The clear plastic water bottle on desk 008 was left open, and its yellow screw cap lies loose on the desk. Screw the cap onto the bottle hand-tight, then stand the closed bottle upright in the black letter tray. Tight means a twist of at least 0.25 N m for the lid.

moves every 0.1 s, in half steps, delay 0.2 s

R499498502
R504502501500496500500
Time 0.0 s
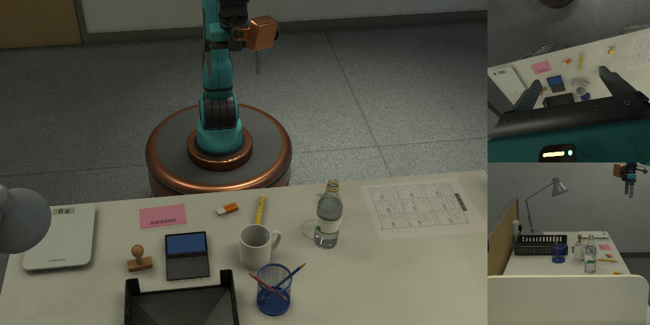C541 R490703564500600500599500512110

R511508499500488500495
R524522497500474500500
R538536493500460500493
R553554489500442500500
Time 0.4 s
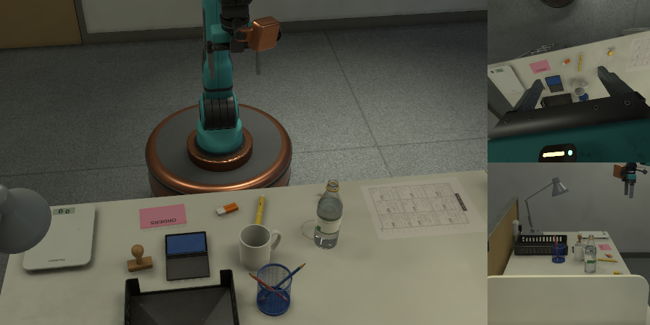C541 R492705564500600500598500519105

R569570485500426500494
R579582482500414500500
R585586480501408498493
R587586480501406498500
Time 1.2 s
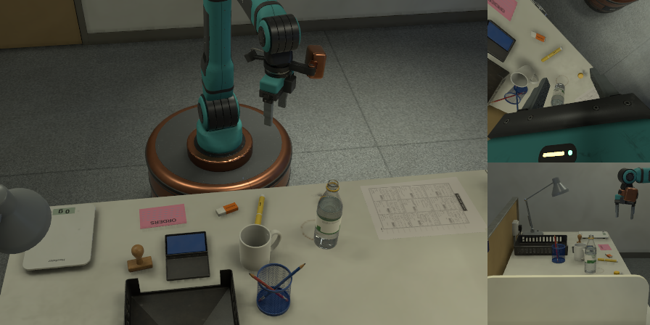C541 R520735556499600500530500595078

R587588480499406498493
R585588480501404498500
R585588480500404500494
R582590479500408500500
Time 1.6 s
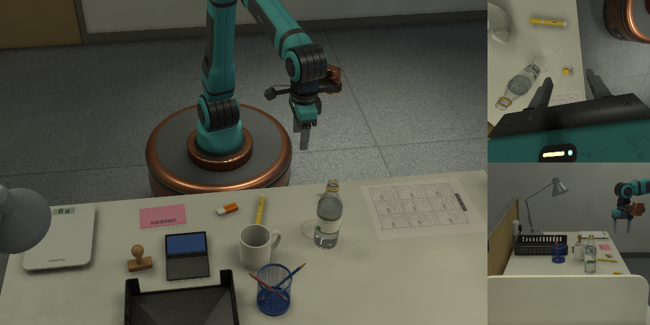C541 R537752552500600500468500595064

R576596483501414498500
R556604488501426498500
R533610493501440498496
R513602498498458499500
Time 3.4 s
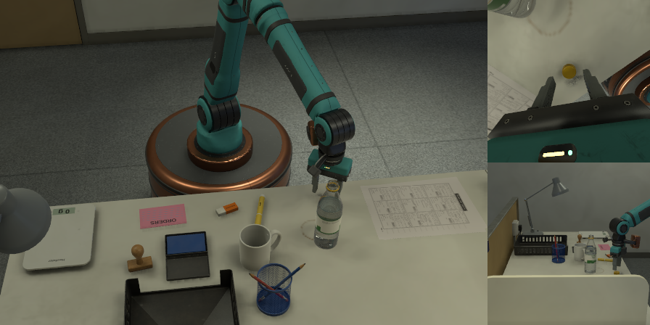C541 R553792548500600500409500541054

hold
R498504501500498500497
R498514501
R499528502501500498495
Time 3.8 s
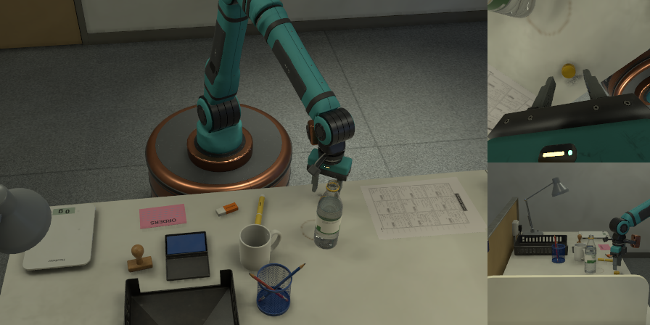C541 R553792548500600500409500541051

R499538504501500498493
R499534504
R499524502
R499510502
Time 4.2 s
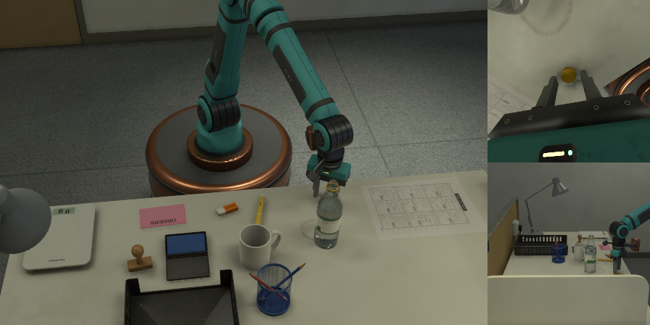C541 R553799548500600500408500540044

hold
R498498501
R498498501500500500460
R498498501500500500460
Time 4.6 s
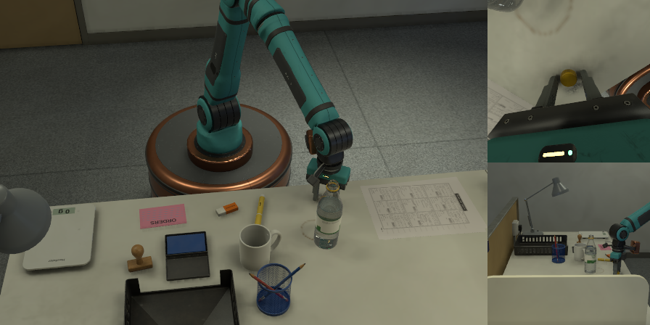C541 R553800548500600500408500540044

R499498502500500500468
hold
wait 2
R498488501
R498476501498498499500
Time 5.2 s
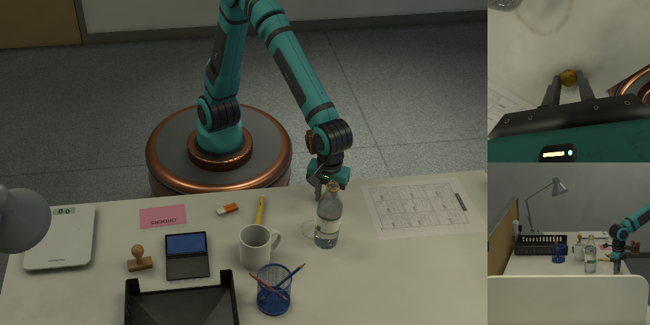C541 R553800549500600501408500540031

R498456501498494499500
R499438502500490500500
R499412502500486500500
R500394500500484500500
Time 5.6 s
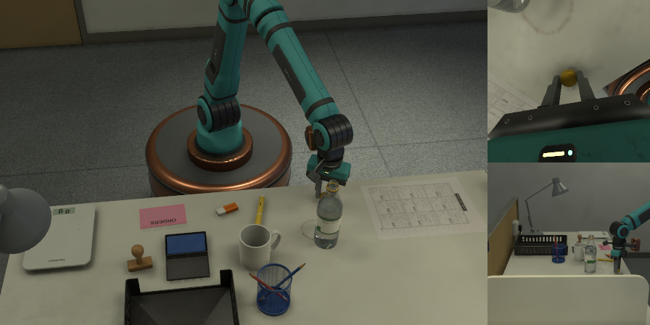C541 R553794549500600500407500537031

R498382501500482500500
R498376501500482500500
R497374495500480500500
R496378484500480500500
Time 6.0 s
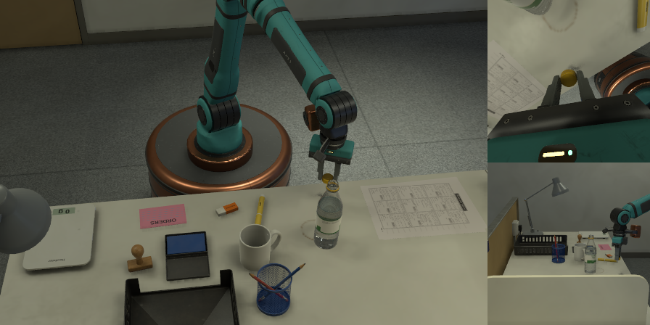C541 R553773549500600500404500527031

R495388461500478500500
R492402437500478500500
R490426409500478500500
R489446392500480500500
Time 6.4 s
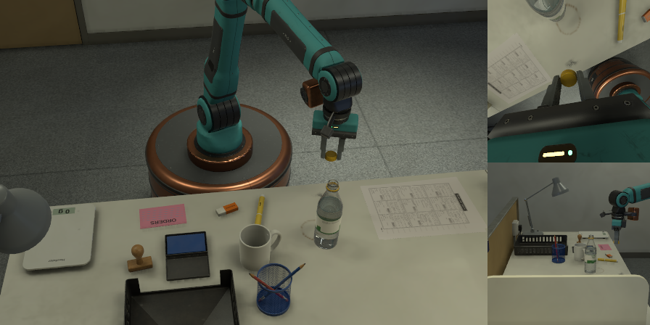C541 R553751542500600500401500513031

R488464386500482500500
R487472390498484499500
R488484407498488501500
R491492426498490501500
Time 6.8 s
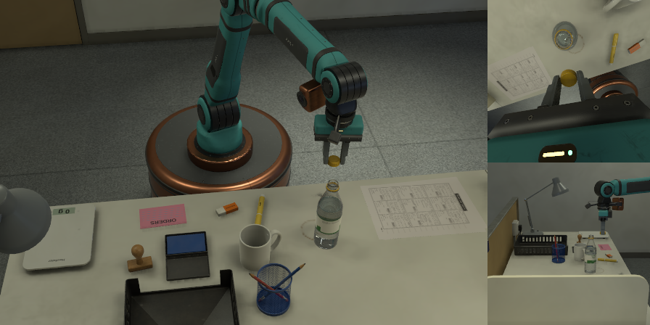C541 R551743522500600501400500500031

R494506457
R497514482
hold
R497502503
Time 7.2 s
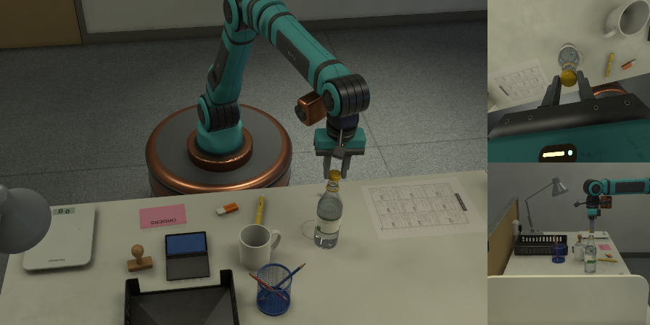C541 R550744512500600500400500496031

hold
hold
R498500501
R498506501
R496508501
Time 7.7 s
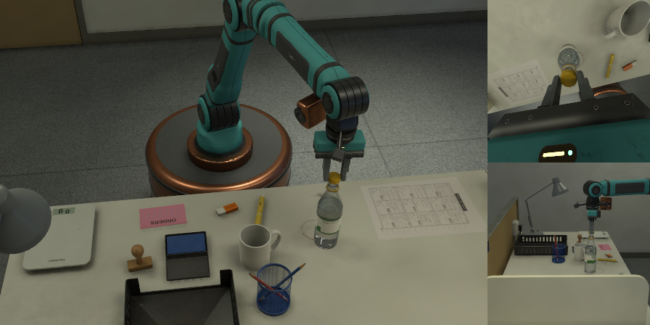C541 R550744512500600500400500496031

R498508501
R498506501
R498508501
R498510501
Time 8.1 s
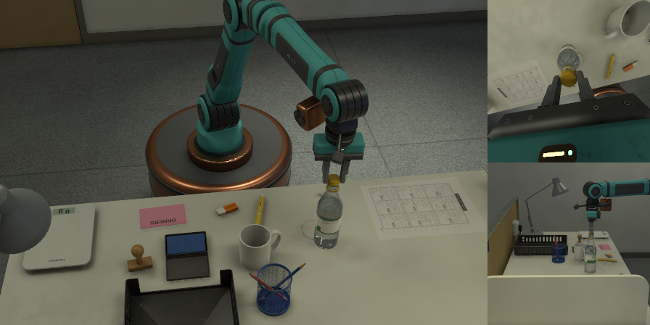C541 R550746512500600500400500496031

R497510503
R497508503
R497506503
R498496501
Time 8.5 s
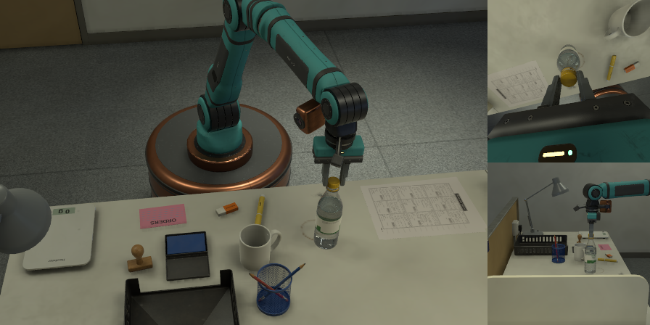C541 R550749512500600500400500496031

hold
hold
hold
hold
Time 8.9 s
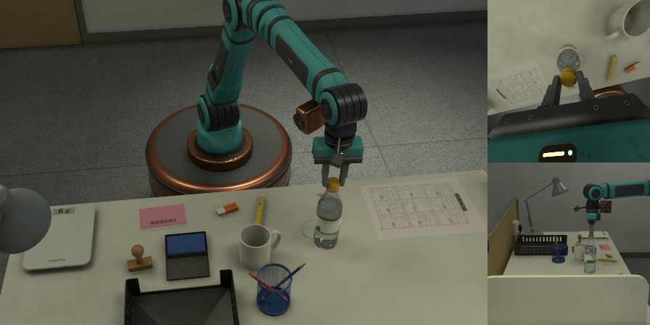C541 R550749512500600500400500496031

hold
R499498502500524500500
R499500502500550500500
R498502501500582500500
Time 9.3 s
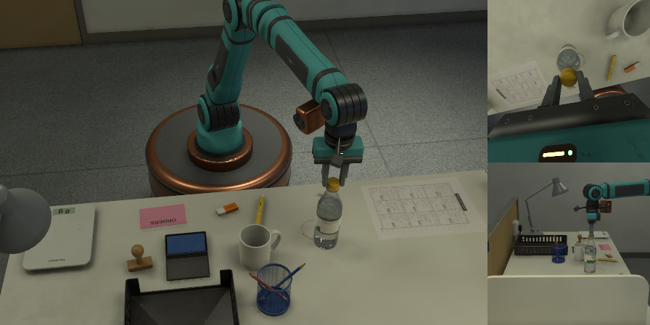C541 R550749512500600500400500497031

R498502501500604500500
R498502501499620498500
R498502501498624499500
R498502501500624500500
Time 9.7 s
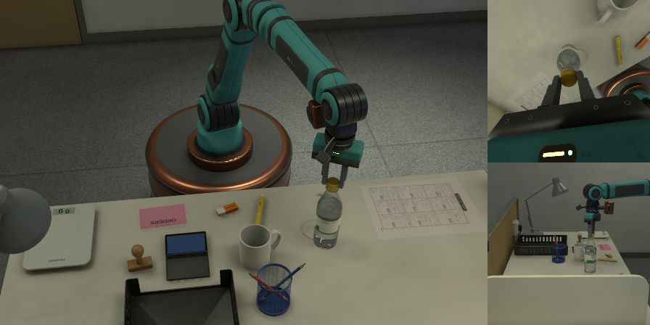C541 R550749512499600500413499550031

R498502501500624500500
R498502501500624500500
R497502503498624499500
R497502503498624499500
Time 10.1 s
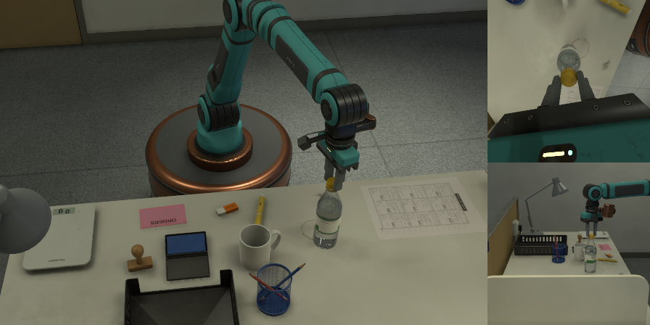C541 R550749512500600501477499597031

R497502503500624500500
R498502501500624500500
R498502501500624500500
R498502501499624502500
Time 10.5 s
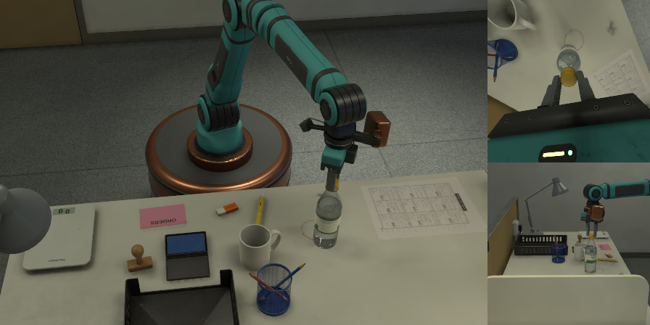C541 R550749512500600500554500584031

R498502501499624502500
R499502502500624500500
R499502502500624500500
R499502502500624500500
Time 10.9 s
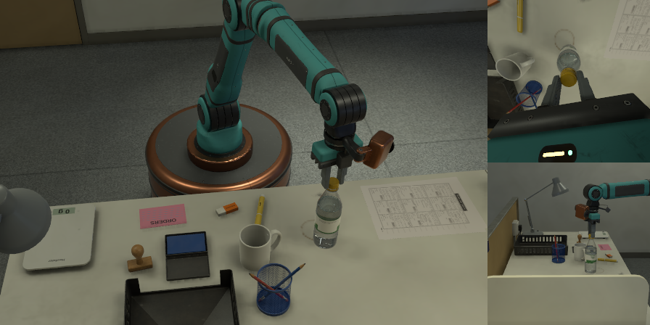C541 R550749512500600500598500519031

R499502502499624502500
R498502501499624502500
R498502501500620500500
R498500501500602500500
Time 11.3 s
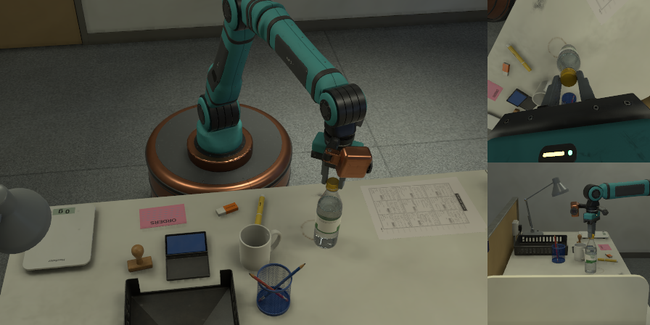C541 R550749512500600500581500442031

R498498501500578500510
R499498502500544500500
R498498501500518500500
R498496501500504500500
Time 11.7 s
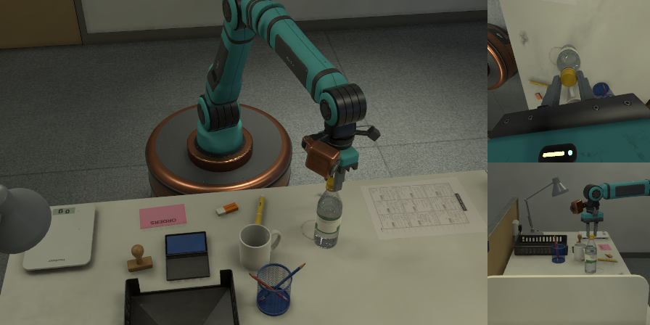C541 R550749512500600500532500405041

hold
R498490501
R498484501
R498478501
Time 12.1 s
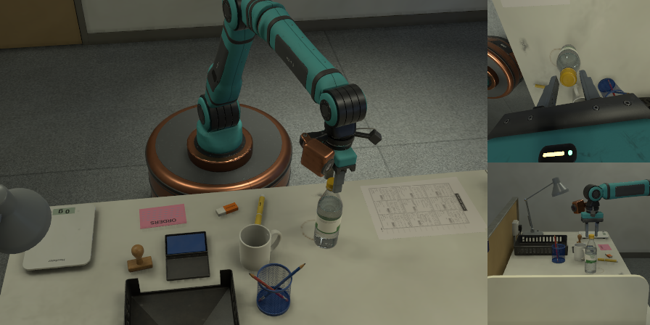C541 R550749512500600500528500404041

R498480501500500500477
hold
hold
hold
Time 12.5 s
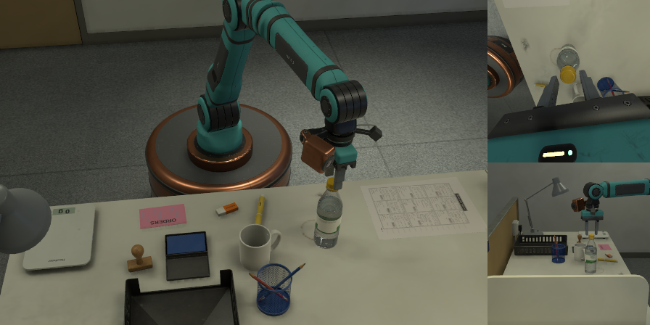C541 R550746512500600500528500404028

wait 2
R498500501
R498506501
R498510501
R498514501
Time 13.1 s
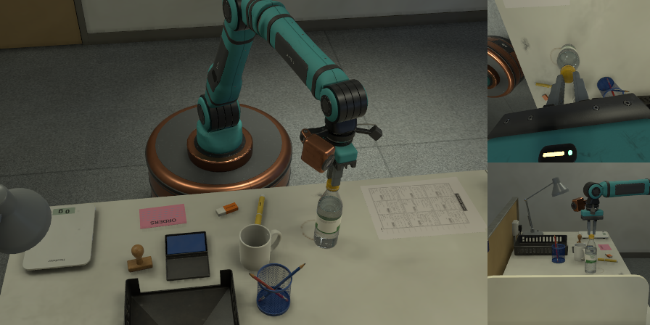C541 R550747512500600500528500404018

R498520501
R499526502
R499532502502508501500
R500536500502522501500
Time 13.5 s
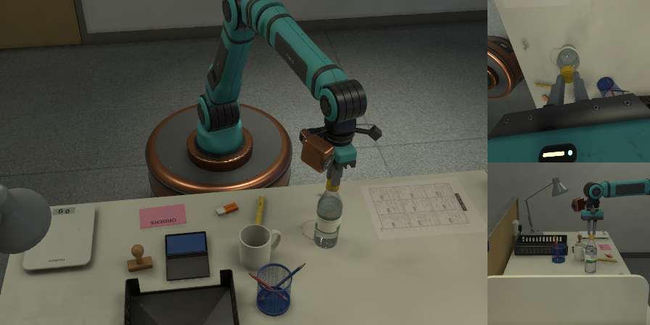C541 R550747512500600499528499404018

R498540499502536501500
R498540499502542501500
R499542502502544501500
R500542500502544501500
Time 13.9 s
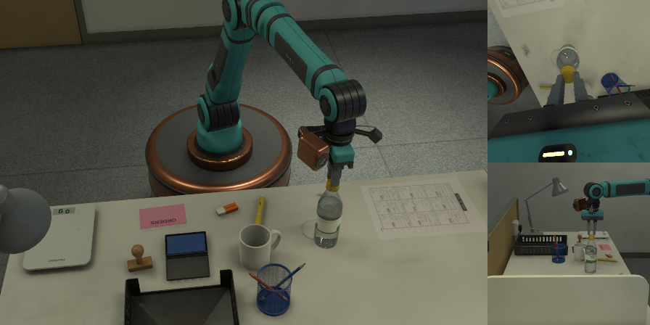C541 R550747512501600499510499400018

R499542502504544501500
R500542500504544501500
R499542502502538501500
R500542500502528501500
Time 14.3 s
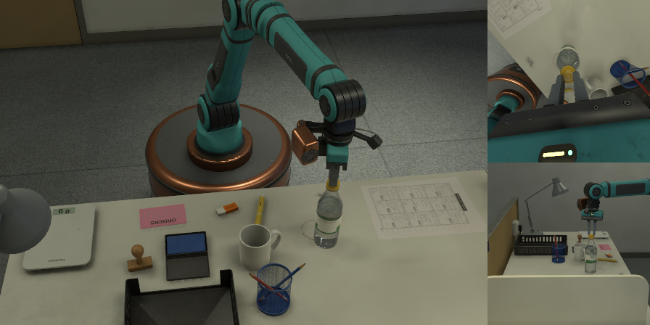C541 R549747512501600499482500402018

R500542500502520501500
R500542500502516501500
R500542500502516501500
R502542501502516501500
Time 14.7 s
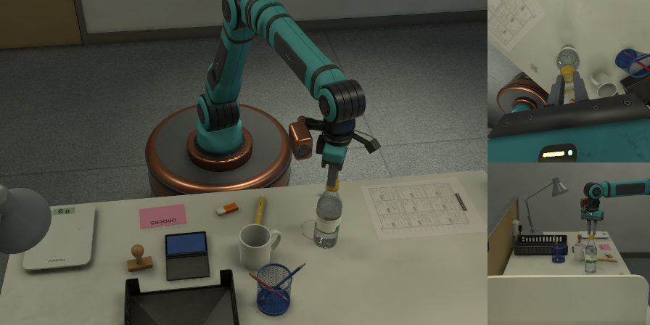C541 R549747512501600499468500405018

R502542501502516501500
R502542499501516502500
R502542499502516501500
R502542499502516501500
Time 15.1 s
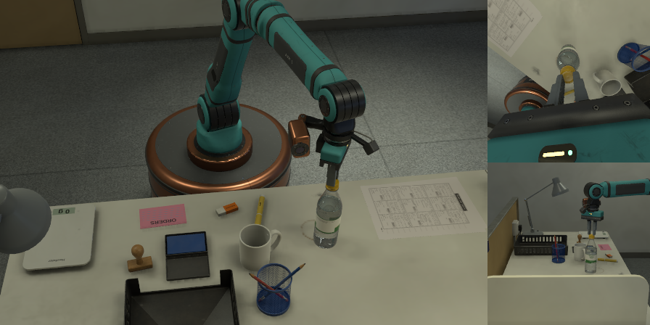C541 R549747512500600499459500409018

R501542498500516500500
R501542498500518500500
R501542498502522501500
R501542498502532501500
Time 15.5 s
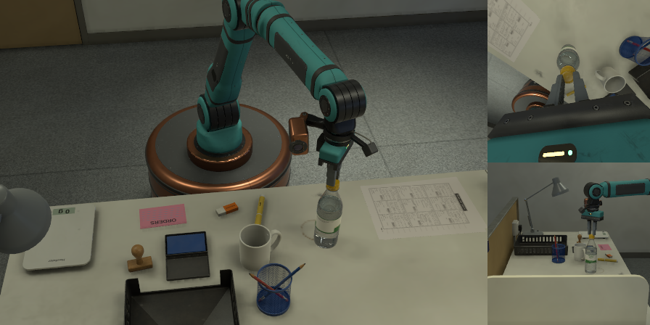C541 R550747512501600499451500413018

R501542498501540502500
R498542499501544502500
R498542499502536501500
R498542499502522501500
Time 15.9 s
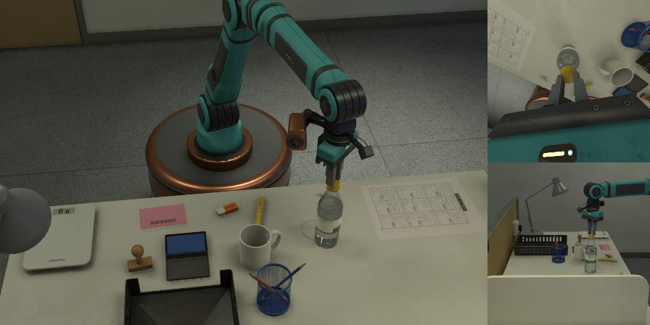C541 R550747512500600499433500426018

hold
hold
R499498502500500500500
hold
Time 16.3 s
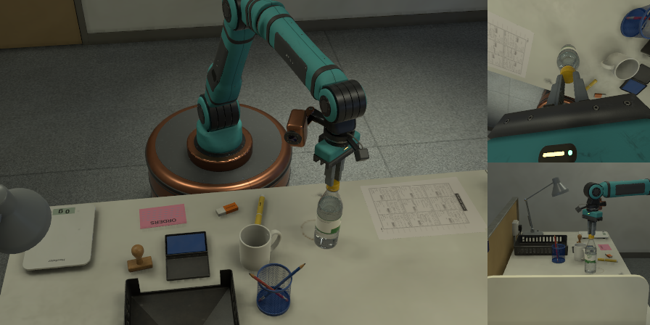C541 R550747512501600499427500432018

hold
hold
hold
hold
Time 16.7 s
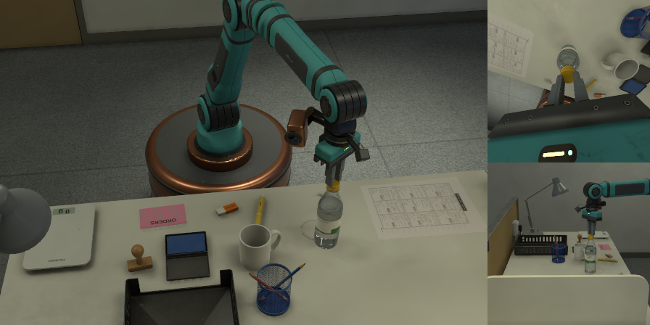C541 R550747512500600500427500432018

R499494502500500500534
R499492502498500499500
R498492501493500494500
R497492503489500488500
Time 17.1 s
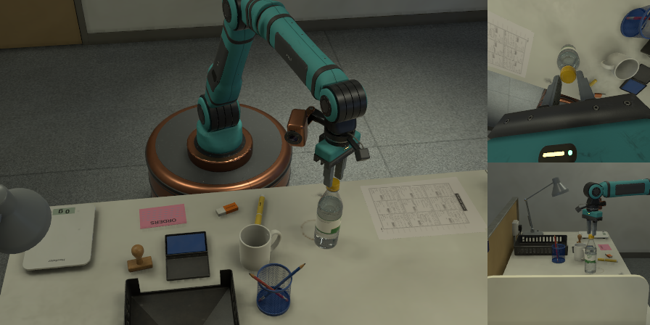C541 R550746512500600499427500432051

R497494503477500479500
R498494501466500469500
R498492501458500460500
R498490501454500457500
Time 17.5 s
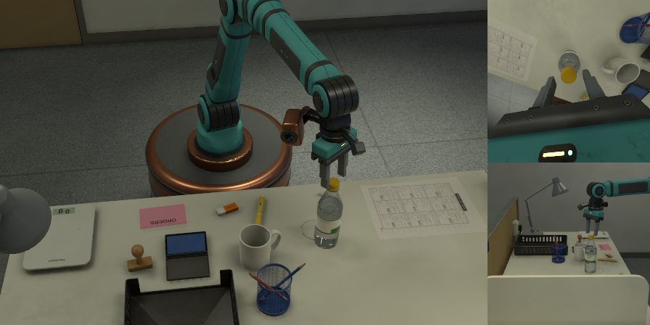C541 R550746512512598487427500431052

R499490502453500455500
R498492501454502457500
R498504499466502469500
R501518496480502484500
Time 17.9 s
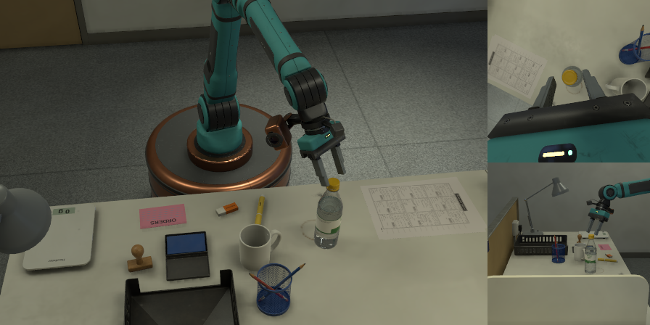C541 R550745512539583460427501431052

R504524495492500493500
R504518495
R501506498
R499500502500500500460
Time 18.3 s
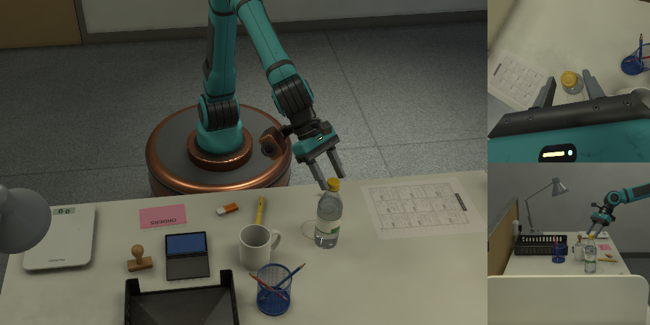C541 R551749511544576453427500432052

R499498502500500500460
R499498502500500500460
R498498501500500500469
hold
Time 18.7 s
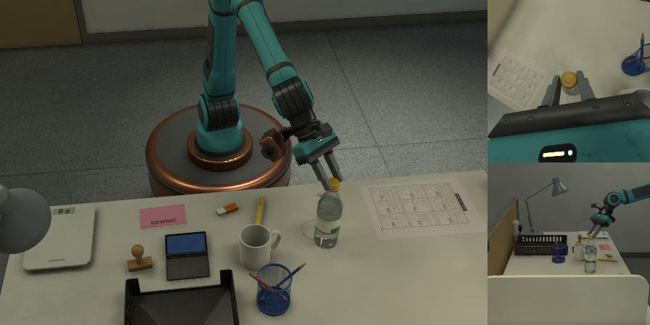C541 R551749511544576453427500432030

hold
hold
R499490502
R499480502
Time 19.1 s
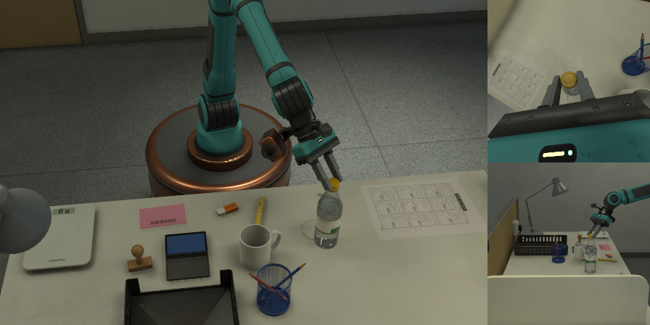C541 R551749511544576453427500432030

R499460502500502500500
R498440501
R497416503
R498400501498502499500
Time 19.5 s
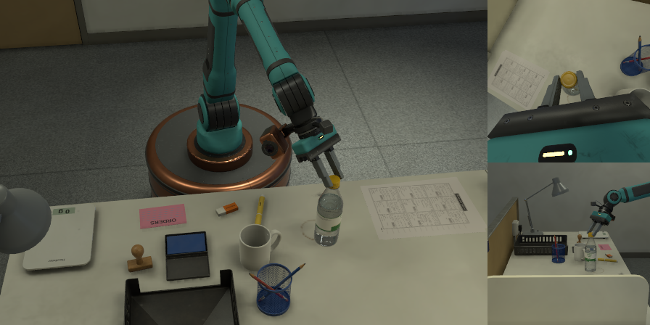C541 R551744511544576453427500432030

R498384501498504499500
R494376498
R479376487499506498500
R460384473499508498500
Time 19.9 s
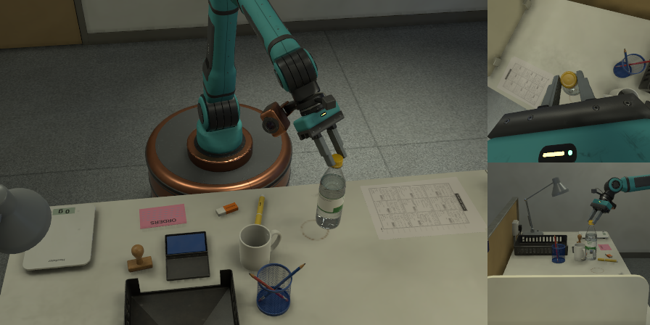C541 R551724511543576452425500434030

R435410453498510499500
R418438438500512500500
R405466426500512500500
R400484424498512499500
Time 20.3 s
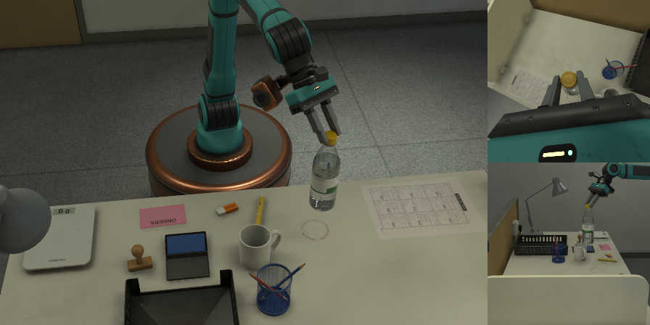C541 R540707503540576449421500438030

R398492423498512499500
R398494423498514499500
R398494423498514499500
R398496423498514499500
